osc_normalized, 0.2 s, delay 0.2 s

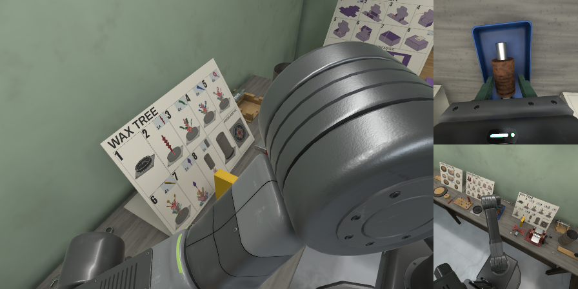R 567 328 32, 0 0 -100, -12 99 0, 54. Camera 326 355 626, 42 -59 -69, -84 -54 -5

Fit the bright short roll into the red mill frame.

[-0.012, -0.129, 0.137, 0.000, -0.014, 0.049, 0.03]
